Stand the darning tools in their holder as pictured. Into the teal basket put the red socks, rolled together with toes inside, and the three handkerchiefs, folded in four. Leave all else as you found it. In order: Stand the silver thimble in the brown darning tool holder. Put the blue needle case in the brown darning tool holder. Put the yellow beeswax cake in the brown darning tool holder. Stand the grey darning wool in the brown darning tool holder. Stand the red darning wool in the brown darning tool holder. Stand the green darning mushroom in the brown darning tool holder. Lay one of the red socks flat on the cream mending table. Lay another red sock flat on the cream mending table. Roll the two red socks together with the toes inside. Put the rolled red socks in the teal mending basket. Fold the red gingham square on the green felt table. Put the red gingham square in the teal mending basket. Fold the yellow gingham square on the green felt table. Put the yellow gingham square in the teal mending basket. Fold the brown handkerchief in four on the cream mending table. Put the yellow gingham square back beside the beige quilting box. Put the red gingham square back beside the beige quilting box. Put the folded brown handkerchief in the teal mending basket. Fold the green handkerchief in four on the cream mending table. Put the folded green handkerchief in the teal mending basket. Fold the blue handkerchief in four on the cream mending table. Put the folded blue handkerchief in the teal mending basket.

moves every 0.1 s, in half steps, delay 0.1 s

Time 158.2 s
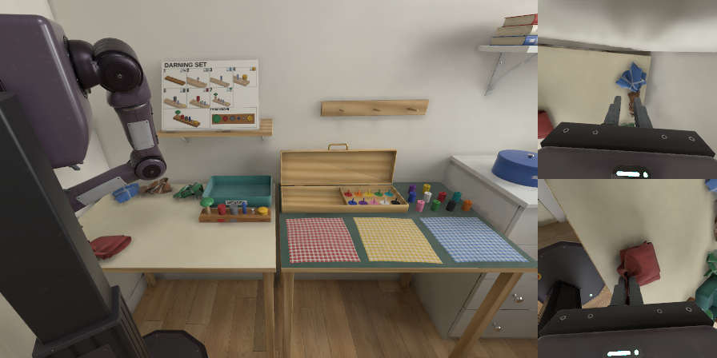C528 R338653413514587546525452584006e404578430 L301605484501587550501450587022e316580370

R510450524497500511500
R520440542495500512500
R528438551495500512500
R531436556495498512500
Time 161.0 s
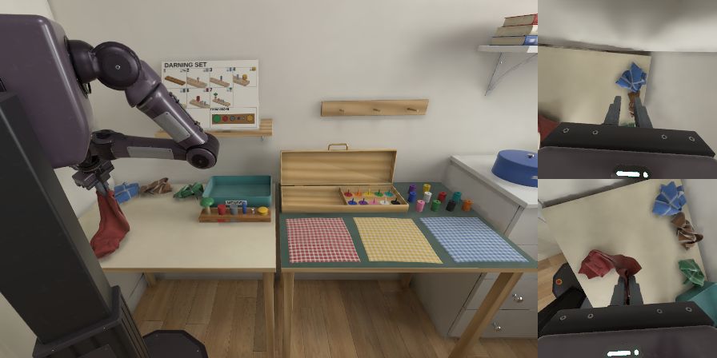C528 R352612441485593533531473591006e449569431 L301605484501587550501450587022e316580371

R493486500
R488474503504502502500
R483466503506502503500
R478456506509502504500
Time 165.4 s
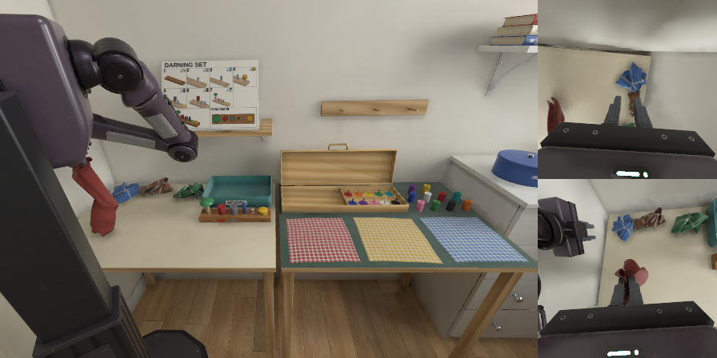C528 R338584445478584549598517514006e429570446 L301605484501587550501450587022e316580370

hold
hold
hold
hold
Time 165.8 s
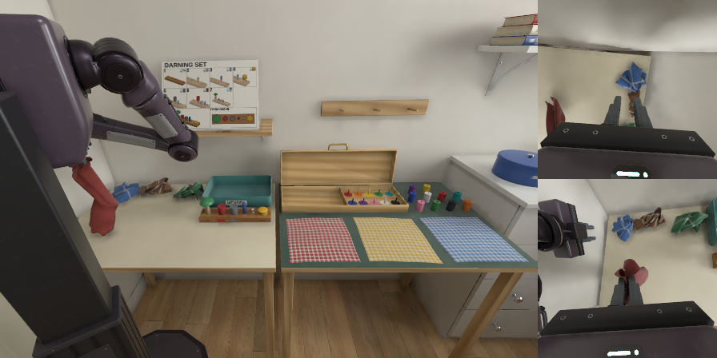C528 R338583445478584550598517514006e429570446 L301605484501587550501450587022e316580370

hold
hold
hold
hold
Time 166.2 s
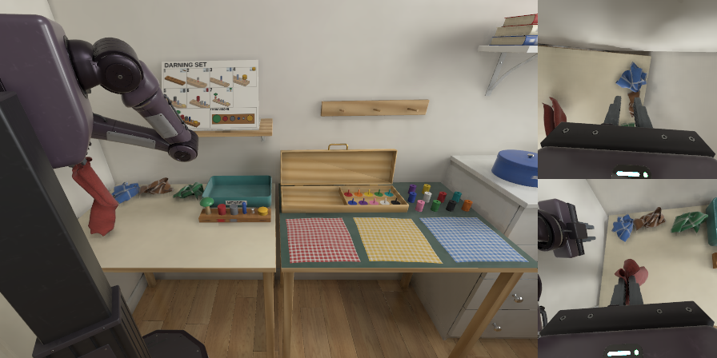C528 R338583445478584550598517514006e429570446 L301605484501587550501450587022e316580370

hold
hold
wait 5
Re499498505
Re495484526
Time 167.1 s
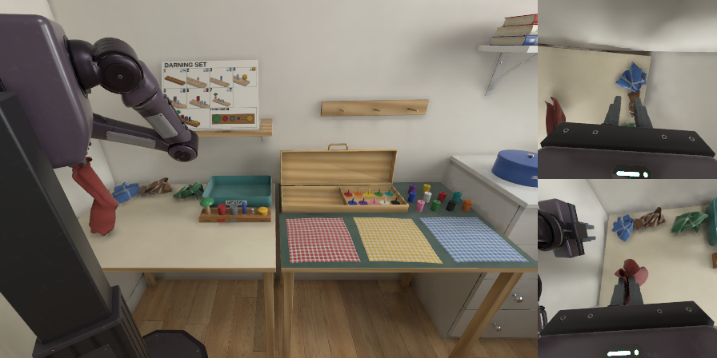C528 R338583445478584550598517514006e429570446 L301605484501587550501450587022e316580370

Re491472545
Re489468548
Re485468546
Re481466543
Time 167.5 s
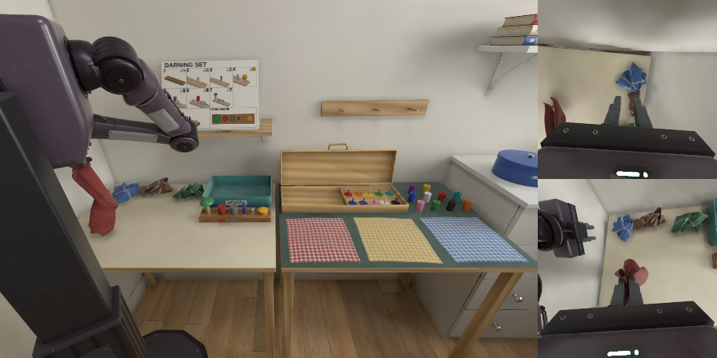C528 R338583445478584550598517514006e427565455 L301605484501587550501450587022e316580370

R500498496e479464540
Re477466537
R499508498494496501500e499484514
R499520503488492503500e529512483
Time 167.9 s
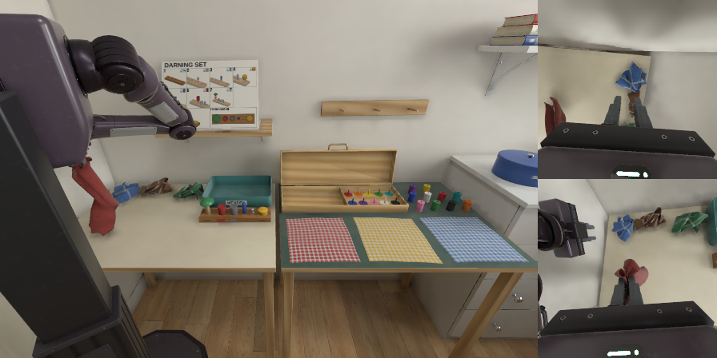C528 R338584445478584549597518514006e423557464 L301605484501587550501450587022e316579370

R502530511484490505500e551532456
R505536516484488505500
R509536520485488506500
R516536523487488505500
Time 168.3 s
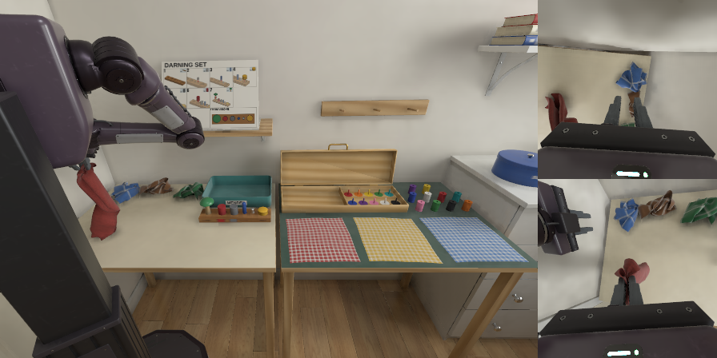C528 R338591448472589536595522520006e432562456 L301605484501587550501450587022e316580370

R527538521486488504500e537556369
R535538516486488504500e515554345
R545536513489490504500
R554538510488490503500
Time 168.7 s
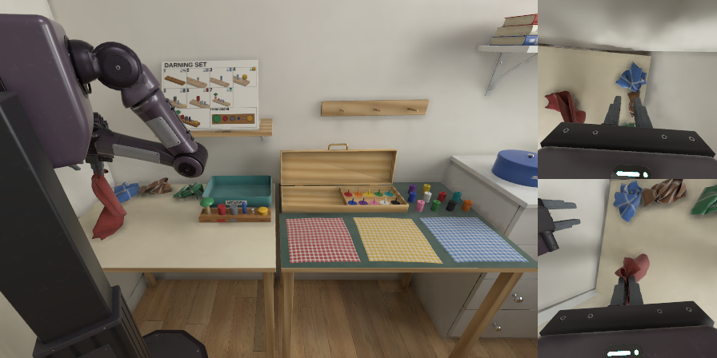C528 R344599453466591523592528526006e440574427 L301605484501587550501450587022e316580370

R562540507487490501500e427508313
R568544504485490502500e406490349
R570544501485490502500e411486400
R569544499485488502500e439492455
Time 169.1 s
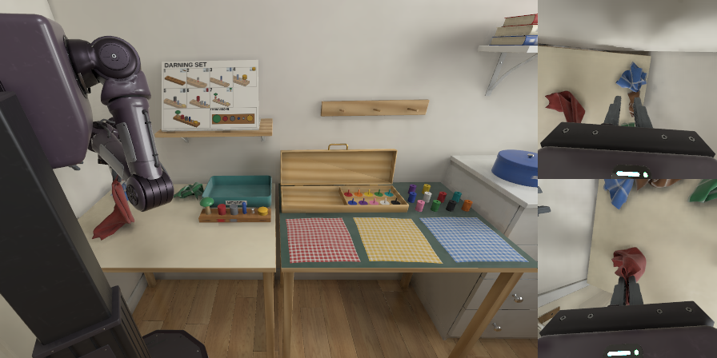C528 R359608454462592510589534530005e425577386 L301605483501587550501450587022e316579371

R553532499488490503500e470500492
R525512499e492504507
Re502504508
R501498497
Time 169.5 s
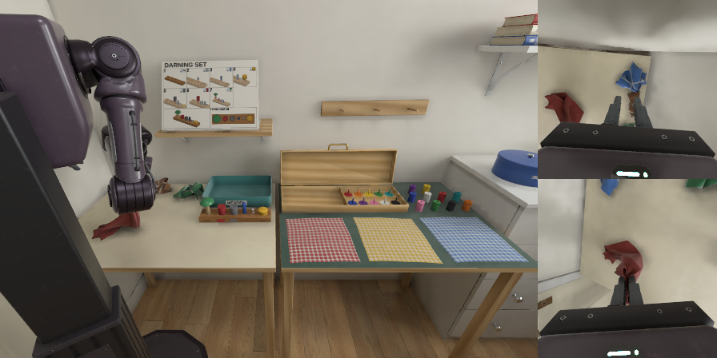C528 R368613454461592501587537532005e417575380 L301605484501587550501450587022e316580371

hold
hold
hold
hold
hold
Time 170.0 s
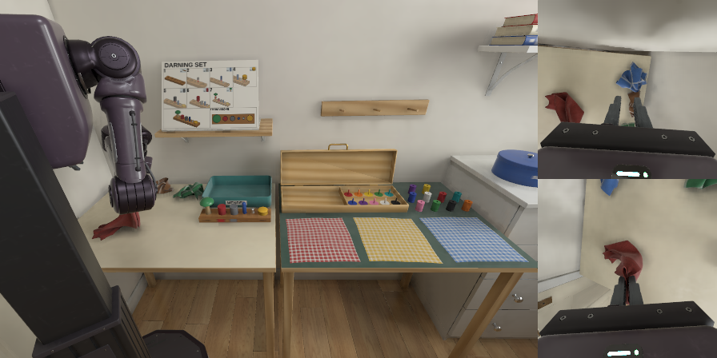C528 R367613454461592501587537532005e417576380 L301605484501587550501450587022e316580371

hold
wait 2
R495500499504486500500
R489502502511472498500
R489502504513468499500
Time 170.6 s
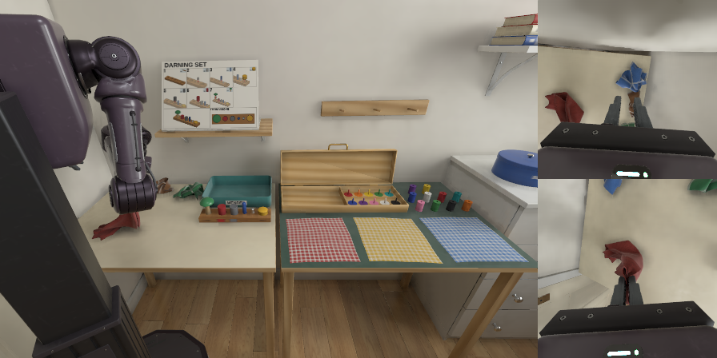C528 R367613455461592501585536539005e417576380 L301605484501587550501450587022e316580371

R489500502513468499500
R489500502512468497500
R489500502512468497500
R490500503513468499500
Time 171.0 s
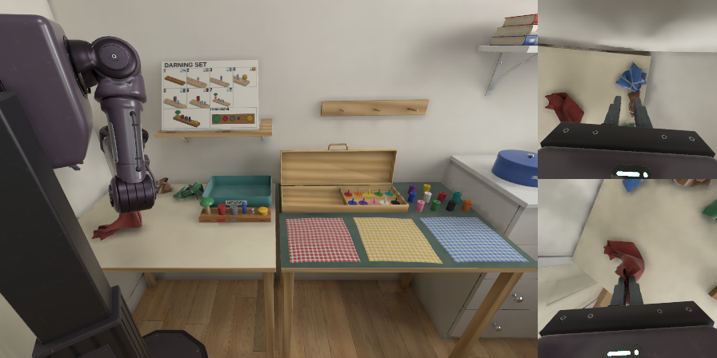C528 R364614456463593500573529561005e417576381 L301605484501587550501450587022e316580371

R489500504513468499500
R488500503512468497500
R489500502512468497500
R489502502513468499500e500504512
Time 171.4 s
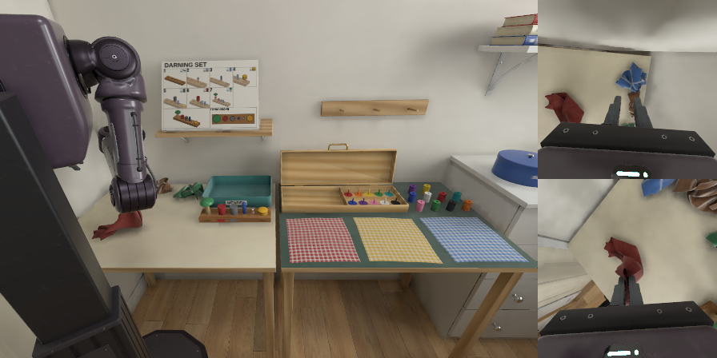C528 R361614457464593500556522580005e416577382 L301605484501587550501450587022e316580371

R490502503513468499500e498504513
R490500503512468497500e499504510
R488500503512468497500
R488500503512468497500
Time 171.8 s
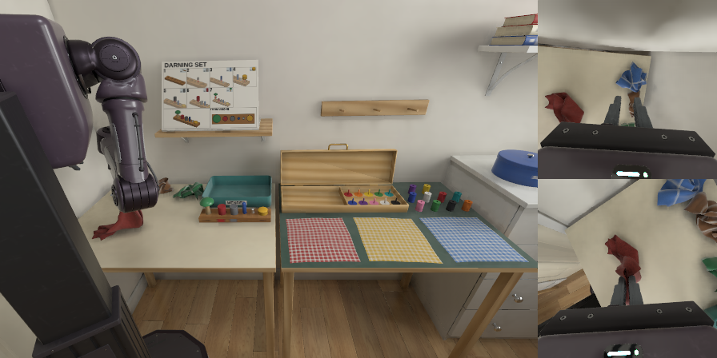C528 R359615458465594500535513593005e416577384 L301605484501587550501450587022e316580371

R489500502513468499500
R490500503513468499500
R489502502512468497500
R489502502512468497500
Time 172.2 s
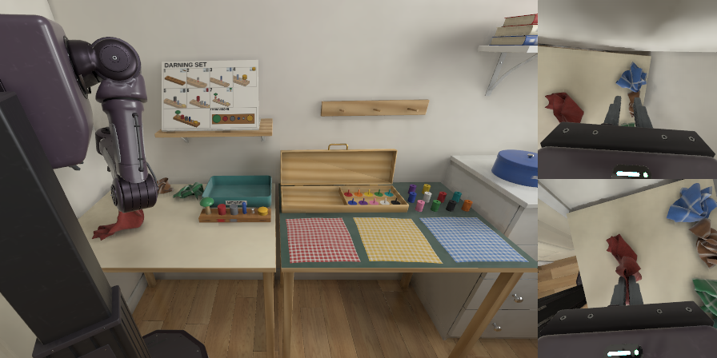C528 R356615459467594501512503599005e416577385 L301605484501587550501450587022e316580371

R490500503513468499500
R489498504513468499500
R489500504512468497500
R489502504512468497500
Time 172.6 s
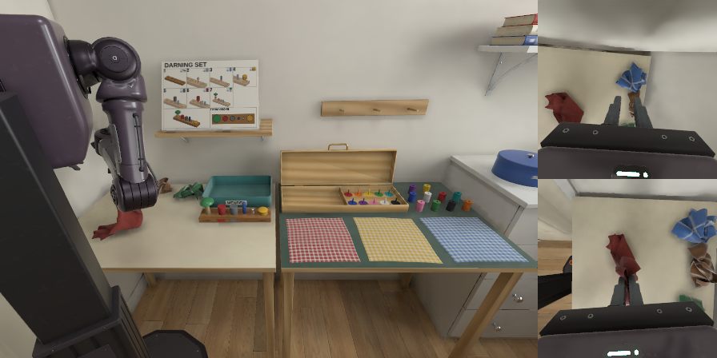C528 R354615460468595502487494599005e415578385 L301605484501587550501450587022e316580371

R490500503512470497500
R489500502513470499500
R489500502513470499500
R494500501506482499500
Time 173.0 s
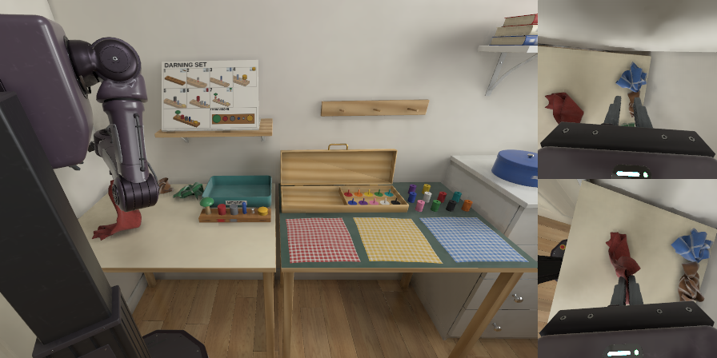C528 R351616461469595504464485592005e415578387 L301605484501587550501450587022e316580371

R499498498502494499500
hold
hold
hold
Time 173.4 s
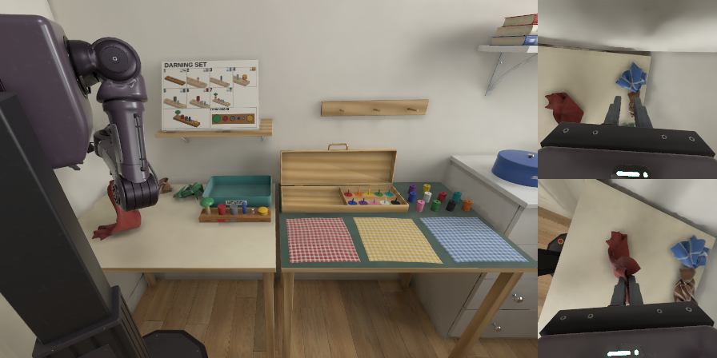C528 R351616461470595504459483590005e415578387 L301605484501587550501450587022e316580371

hold
R500500500
hold
R502498499
hold
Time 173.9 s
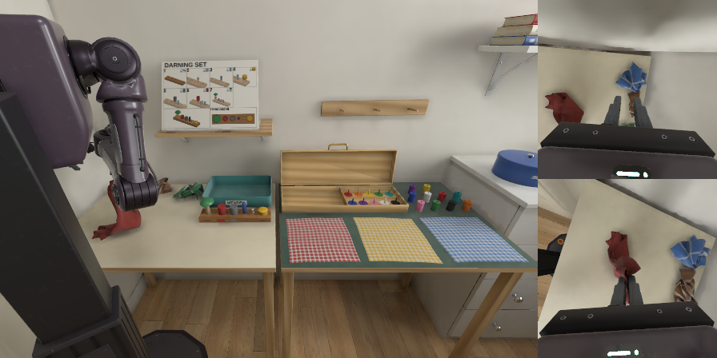C528 R351616462469595504460484590005e415578387 L301605484501587550501450587022e316580371

hold
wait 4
B498500498
B488501490
R501498497 B473503477
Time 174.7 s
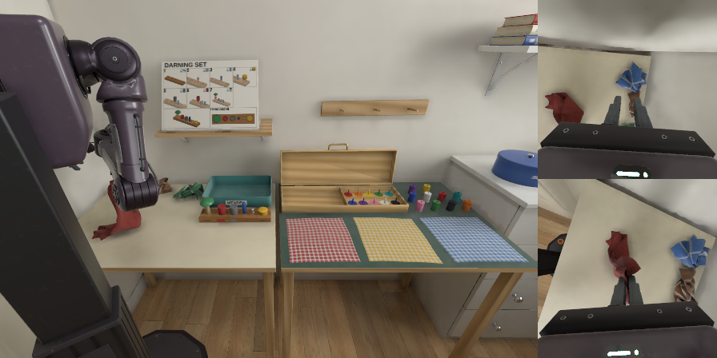C528 R351616461470595504460484590005e415578387 L301605484501587550502450587022e316580370

B459505464
B450506456
B448506455
B453505460
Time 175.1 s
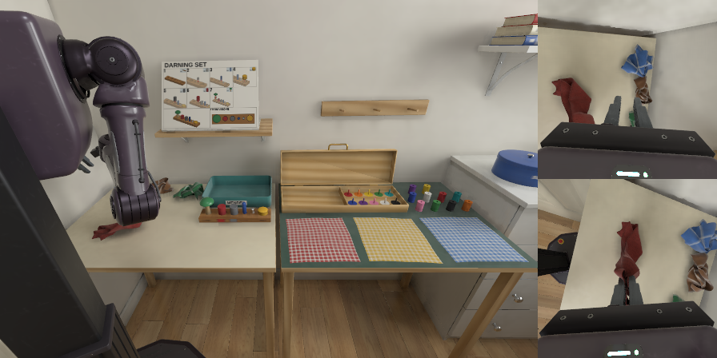C528 R367616448470595507469484594005e424578367 L319605475506587550510450586022e323580360

B465504469
B481502482
hold
hold
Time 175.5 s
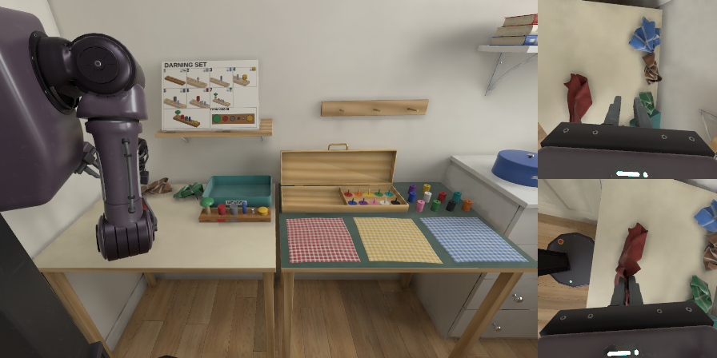C528 R381615432470595510478483596005e429578348 L336604463510586549518449584022e329580351

hold
hold
hold
hold
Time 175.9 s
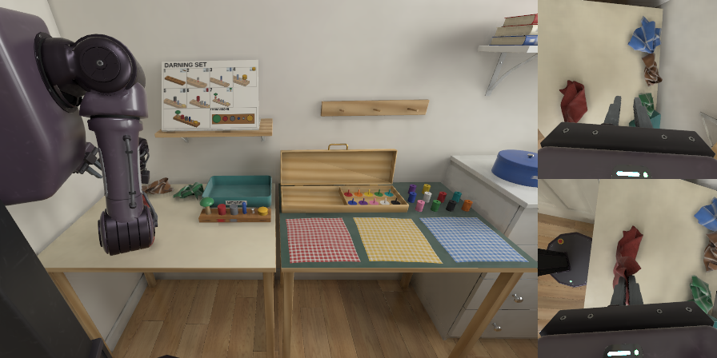C528 R380616435471595509478484596005e429578349 L335606467511587548518450585022e329580352

hold
hold
hold
hold
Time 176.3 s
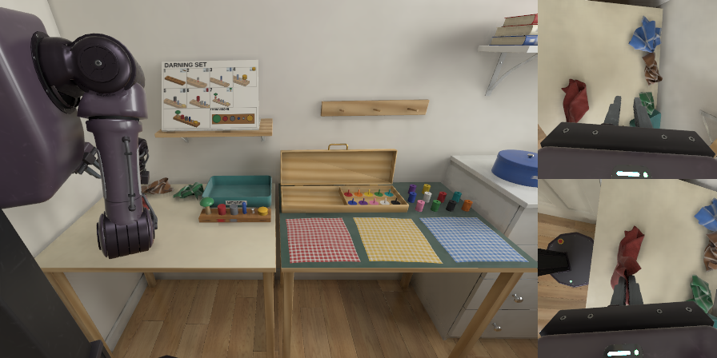C528 R380616434471595510478483596005e429578348 L336605465511587549518450585022e329580351

hold
hold
hold
hold
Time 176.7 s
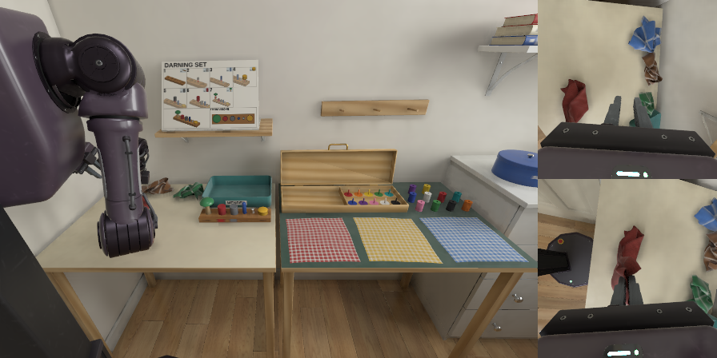C528 R380616434471595510478484596005e429578348 L336605465511587549518450585022e329580351

hold
R509496523513504495500
R519492544527506491500
R522488557533506490500
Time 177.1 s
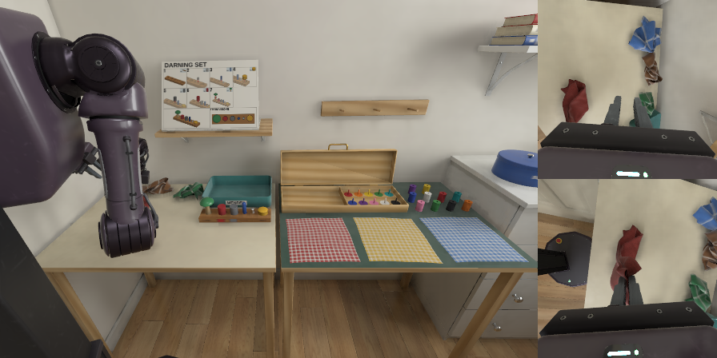C528 R381616436473595513479481596005e431579349 L335605465511587549518450585022e329580351

R519486561533506490500
R515482561534506491500
R511480558534504494500
R507476556533502497500e506502510
